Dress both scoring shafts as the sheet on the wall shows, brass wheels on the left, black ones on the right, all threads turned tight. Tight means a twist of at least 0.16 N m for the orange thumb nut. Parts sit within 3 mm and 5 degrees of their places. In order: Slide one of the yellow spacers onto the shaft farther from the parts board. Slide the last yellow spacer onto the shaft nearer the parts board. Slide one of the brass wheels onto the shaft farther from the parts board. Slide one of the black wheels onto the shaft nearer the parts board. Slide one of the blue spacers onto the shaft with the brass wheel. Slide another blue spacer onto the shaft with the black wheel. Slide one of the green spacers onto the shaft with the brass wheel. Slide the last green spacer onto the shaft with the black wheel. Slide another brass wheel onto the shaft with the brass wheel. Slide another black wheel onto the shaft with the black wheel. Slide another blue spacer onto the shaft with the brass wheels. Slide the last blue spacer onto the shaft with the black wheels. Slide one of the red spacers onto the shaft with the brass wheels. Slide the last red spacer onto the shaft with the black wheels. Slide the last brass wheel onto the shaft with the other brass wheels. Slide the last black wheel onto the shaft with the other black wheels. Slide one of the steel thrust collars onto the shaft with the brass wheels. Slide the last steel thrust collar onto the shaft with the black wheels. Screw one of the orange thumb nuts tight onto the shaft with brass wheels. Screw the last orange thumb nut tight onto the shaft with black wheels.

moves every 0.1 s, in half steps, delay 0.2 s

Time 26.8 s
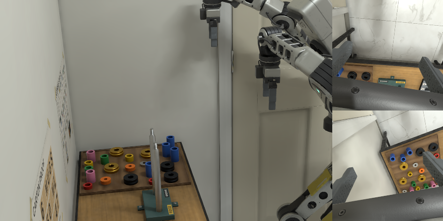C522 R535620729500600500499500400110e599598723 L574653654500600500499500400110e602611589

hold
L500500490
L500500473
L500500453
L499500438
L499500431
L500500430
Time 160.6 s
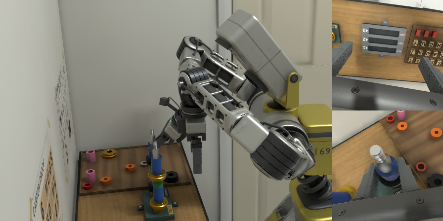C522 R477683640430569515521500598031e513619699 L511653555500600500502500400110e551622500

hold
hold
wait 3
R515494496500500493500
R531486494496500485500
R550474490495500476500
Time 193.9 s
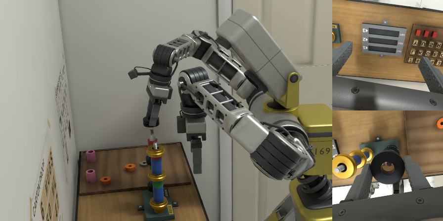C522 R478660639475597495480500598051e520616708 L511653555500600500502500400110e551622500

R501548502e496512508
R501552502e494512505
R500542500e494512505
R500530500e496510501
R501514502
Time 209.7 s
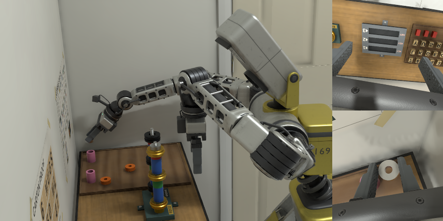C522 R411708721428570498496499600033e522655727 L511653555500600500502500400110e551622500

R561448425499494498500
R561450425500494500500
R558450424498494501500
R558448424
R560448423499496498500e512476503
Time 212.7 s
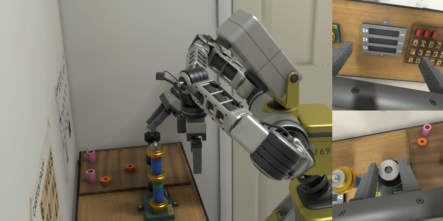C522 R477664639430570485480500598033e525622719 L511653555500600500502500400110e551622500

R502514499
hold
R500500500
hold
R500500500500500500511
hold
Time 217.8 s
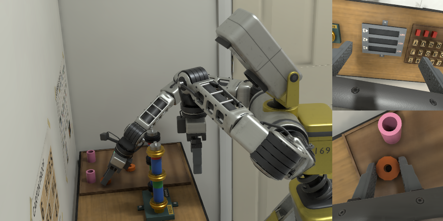C522 R432724665445583504508500600037e509653712 L511653555500600500502500400110e551622500

R514398492500484500500e523448520
R522400486500472500500
R527404482500466500500
R528408481500462500500
R530410483500462500500
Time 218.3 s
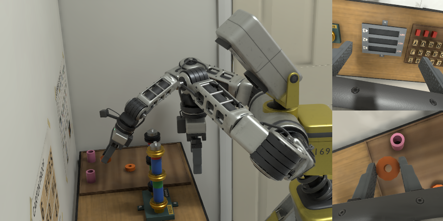C522 R435700663444583497495500600037e514642717 L511653555500600500502500400110e551622500

R531410482500462500500
R530410480500462500500
R532410479500462500500e518474507
R535418474500462500500e514472502
R541428465500462500500
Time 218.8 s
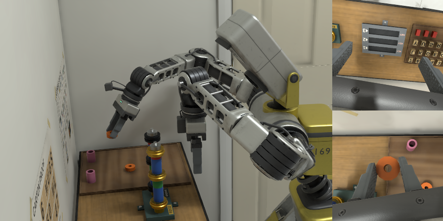C522 R443675658448583478461500592037e521635723 L511653555500600500502500400110e551622500

R549446449500462500500
R557462433502462499500
R565482419500464497500
R567496413499468498500
R569504411500468500500
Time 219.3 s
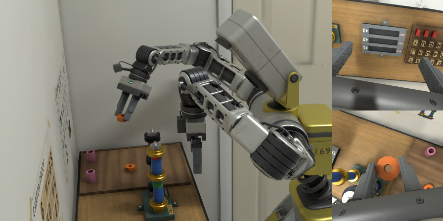C522 R456658646459583462431499572037e522630721 L511653555500600500502500400110e551622500

R569504411500468500500
R567504413499470498500e479486466
R563504418499472498500
R548502437498478501500
R530502460498486501500
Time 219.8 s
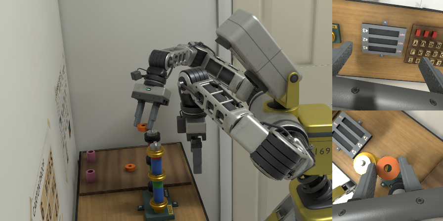C522 R474658622473583452412500548037e517627714 L511653555500600500502500400110e551622500

R514500482
hold
R500500500
hold
hold
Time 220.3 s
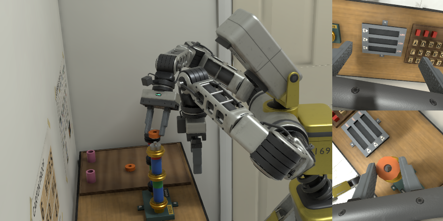C522 R482659612479583448407500538037e515626709 L511653555500600500502500400110e551622500

R500508500
R500516500
R498518501
R498514501
R500512500
R500510500
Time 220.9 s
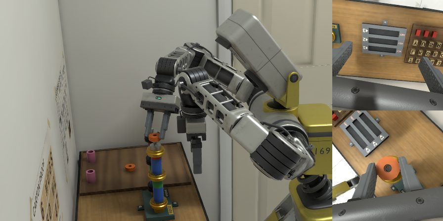C522 R482662613479583448408500538037e514627709 L511653555500600500502500400110e551622500

hold
R500502500
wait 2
R500502500502516499500
R498502501502536499500
R498502501500554500500
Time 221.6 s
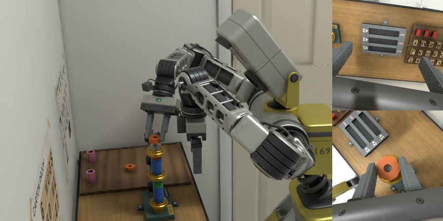C522 R482663613478583448408500539037e514628709 L511653555500600500502500400110e551622500

R498502501500564500500e516446471
R498502501500568500500
R500502503502570499500
R500502503502570499500
R500502503500570500500e511454432
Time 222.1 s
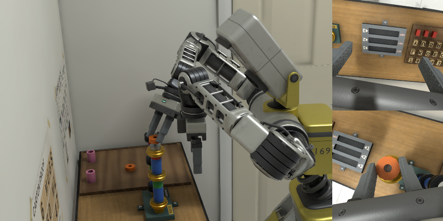C522 R481663613454583468442500582037e517616703 L511653555500600500502500400110e551622500

R500502503500570500500
R500502503499570498500
R501502504499570498500
R501502504500570500500
R501502504500570500500e508486424
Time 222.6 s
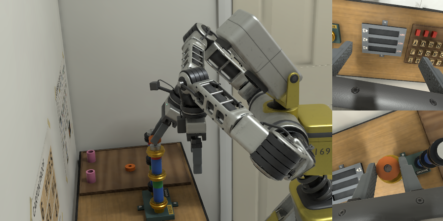C522 R481663614444583503505500600037e520605685 L511653555500600500502500400110e551622500

R502502503500568500500
R502502503500568500500
R502502503499570498500
R502502503499570498500
R502502503500566500500
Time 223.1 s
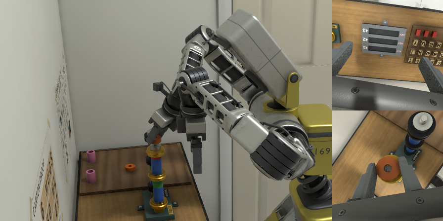C522 R481663615457583536565500576037e521602665 L511653555500600500502500400110e551622500

R501502502500550500500
R501502502500532500500
R501502502500514500500
hold
hold
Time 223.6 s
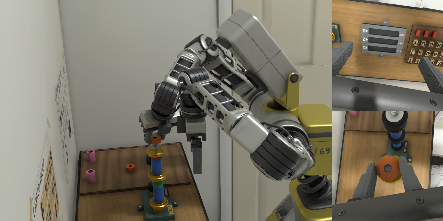C522 R482663615478583552592500539037e520607653 L511653555500600500502500400110e551622500

R500502500500500500512
hold
hold
R500500500
R500500500495484496500
R499502498483458490500
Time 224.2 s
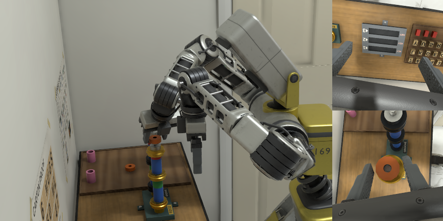C522 R482663615479583552592500538049e520607653 L511653555500600500502500400110e551622500

R498502497475432484500
R498502497476408478500
R499502496481396474500
R502502496486392471500
R502502496492392469500
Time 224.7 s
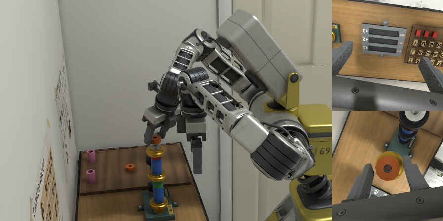C522 R482664615470592526564499577049e518606669 L511653555500600500502500400110e551622500

R502502496499392468500
R502502499506392468500e474542509
R503502500512390469500
R503500500512390479500
R502502499506390491500
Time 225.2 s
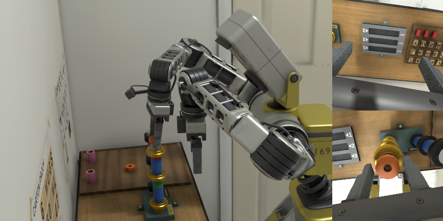C522 R482664614489599498468499595049e510617683 L511653555500600500502500400110e551622500

R500502500503390498500
R500502500500390500500
R500500500500392500500
R501500502500392500500
R500502500500390500500e497504500
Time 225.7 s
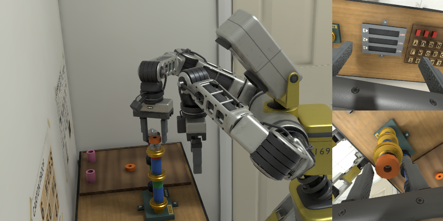C522 R482664614500600500402500520049e505625680 L511653555500600500502500400110e551622500

R500502500500390500500e503492500
R500500500500392500500
R500502500500392500500e500500500
R500502500500390500500e501498502
R500500500500390500500
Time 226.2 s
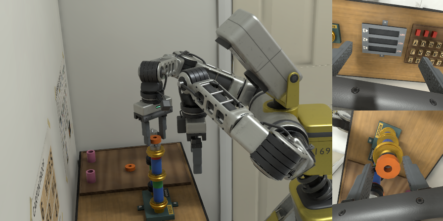C522 R482665614500600500432500427049e504627680 L511653555500600500502500400110e551622500

R500500500500390500500e500500500
R500502500500390500500e503494500
R500500500500392500500
R500502500500392500500
R500500500500406500500
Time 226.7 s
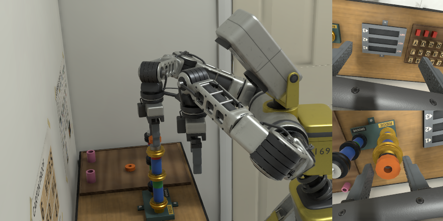C522 R482665614500600500528500404049e505627681 L511653555500600500502500400110e551622500

R500500500500434500500
R500500500500464500476
R500502500502486499500
hold
hold
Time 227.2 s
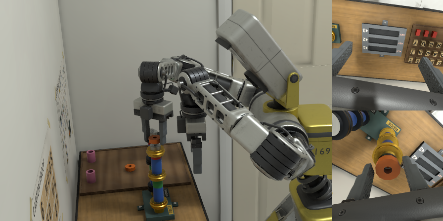C522 R482665614500600500584500446037e503630680 L511653555500600500502500400110e551622500

R500500500500516500500
R500500500500544500500e504488502
R500500500500576500500
R500500500500600500500
R500500500500614500500
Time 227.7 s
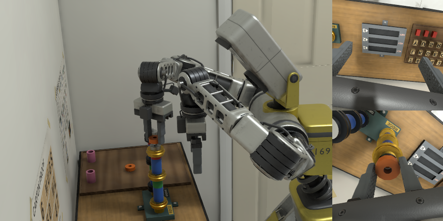C522 R482665614500600500576500435037e503629680 L511653555500600500502500400110e551622500

R500500500501618502500e511478502
R500500500500618500500
R498500501500618500500
R498500501500620500500e512474499
R498500501500620500500
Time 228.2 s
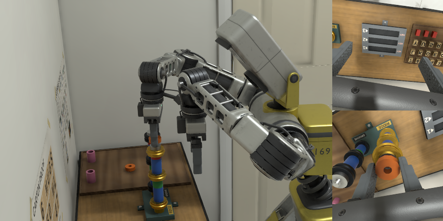C522 R482665614500600500484500401037e506624681 L511653555500600500502500400110e551622500

R498500501500618500500
R498500501502618499500
R500500503502618499500e516472495
R500500503500620500500
R501500502502620499500
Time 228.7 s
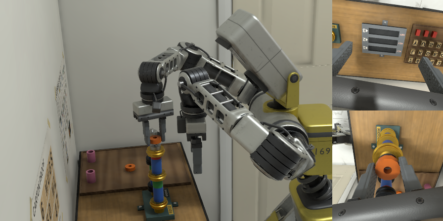C522 R482665614500600500404500471037e509618680 L511653555500600500502500400110e551622500

R501500502502618499500
R501500502502618499500
R501500502502618499500e522470489
R501500502500618500500
R501500502500618500500
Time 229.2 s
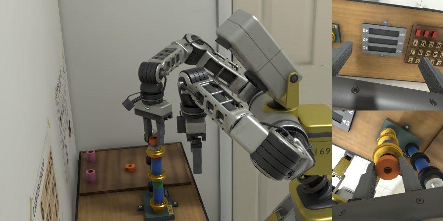C522 R482665614500600500432500574037e513612679 L511653555500600500502500400110e551622500

R501500502502618499500
R501500502502618499500e526472481
R503500500500618500500
R502500499500620500500
R502500499502620499500
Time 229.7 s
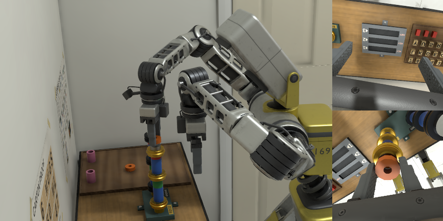C522 R482665614500600500536500593037e519604675 L511653555500600500502500400110e551622500

R502500499500618500500
R500500500500600500500e528478474
R500500500500570500500
R500500500500540500500
hold
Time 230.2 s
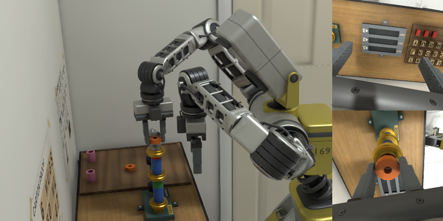C522 R482665614500600500599500513037e527597669 L511653555500600500502500400110e551622500

hold
hold
R500500500500500500512
hold
hold
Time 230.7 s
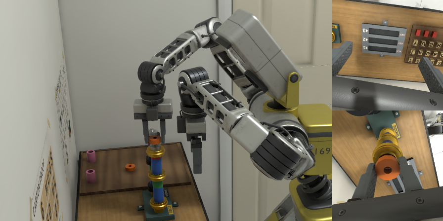C522 R482665614500600500600500495037e528596668 L511653555500600500502500400110e551622500

hold
R500500500500484500500
R500500500500458500500
R500500500500428500500
R500500500500402500500
R500500500500390500500
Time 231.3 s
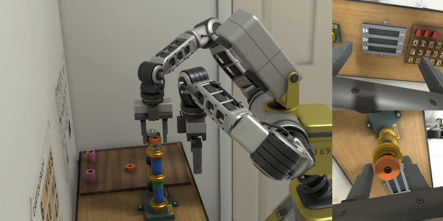C522 R482665614500600500599500510049e527597669 L511653555500600500502500400110e551622500

R500500500500386500500
R500500500500386500500e478522517
R500500500500386500500
R500500500500386500500
R500502500500386500500
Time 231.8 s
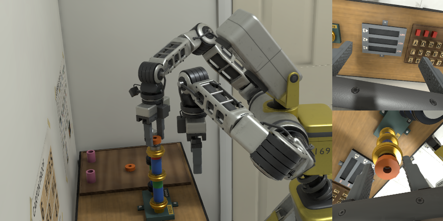C522 R482665614500600500545500589049e520603675 L511653555500600500502500400110e551622500

R500502500500386500500
R500500500500386500500
R500500500500386500500e483522508
R500500500500384500500
R500500500500384500500
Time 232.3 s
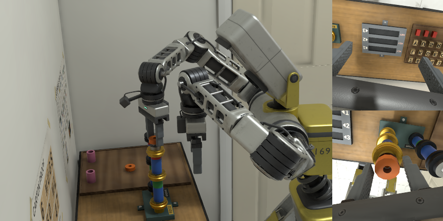C522 R482665614500600500443500582049e514611679 L511653555500600500502500400110e551622500

R500500500500386500500
R500500500500386500500e487522502
R500500500500386500500
R500500500502386499500
R500500500502386499500
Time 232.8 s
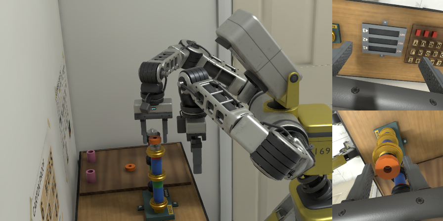C522 R482665614500600500401500488049e509618681 L511653555500600500502500400110e551622500

R502502499500386500500e490518500
R500502500500384500500
R500500500500384500500
R500500500499386498500
R500500500500386500500e492514496
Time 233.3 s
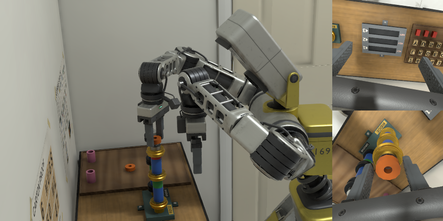C522 R482665614500600500464500407049e506624681 L511653555500600500502500400110e551622500

R500500500500386500500
R502500499500402500500
R500500500500432500500
R500500500500462500476
R500500500500484500500
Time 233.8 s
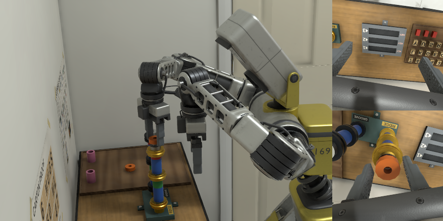C522 R482665614500600500562500421049e504629681 L511653555500600500502500400110e551622500

hold
hold
R500500500500518500500
R500500500500546500500
R500500500500574500500
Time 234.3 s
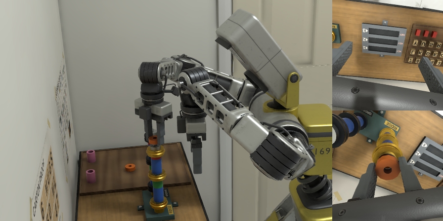C522 R482665614500600500575500433036e503630680 L511653555500600500502500400110e551622500

R500500500502600499500e508480501
R500500500502614499500
R500500500501618502500
R498500501501618502500
R498500501500618500500e513476500
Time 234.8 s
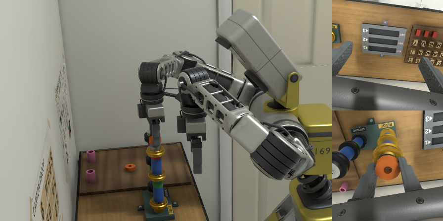C522 R482665614501600500510500400036e505626681 L511653555500600500502500400110e551622500

R498500501500620500500
R498500501502620499500
R498500501502618499500
R498500501501618502500e515472496
R501500502501620502500
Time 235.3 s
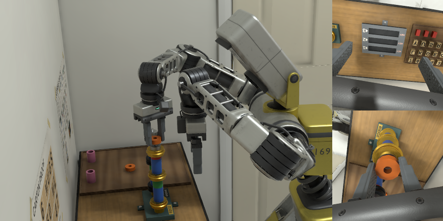C522 R482666614500600500415500448036e508620681 L511653555500600500502500400110e551622500

R501500502502620499500
R501500502502618499500e518472491
R501500502502618499500
R501500502502618499500
R501500502502618499500
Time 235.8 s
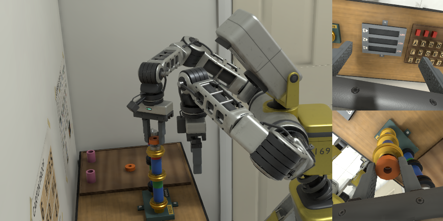C522 R482666614500600500416500554036e512613680 L511653555500600500502500400110e551622500

R501500502502618499500e522470486
R501500502500618500500
R501500502500620500500
R501500502502620499500
R502500499500618500500
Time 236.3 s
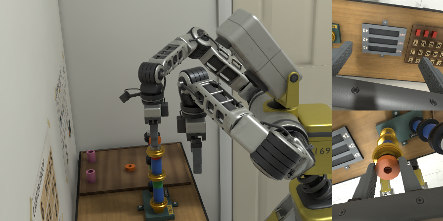C522 R482666614500600500511500599036e517606677 L511653555500600500502500400110e551622500

R502500499500618500500e531472474
R502500499500618500500
R500500500500618500500
R500500500500600500500
R500500500500570500500
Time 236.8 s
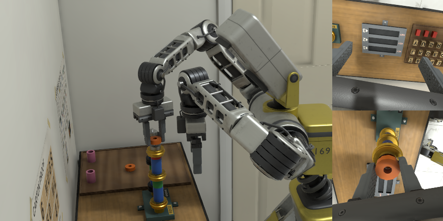C522 R482666614500600500594500534036e525599671 L511653555500600500502500400110e551622500

R500500500500540500500
R500500500500516500500
hold
hold
R500500500500500500513
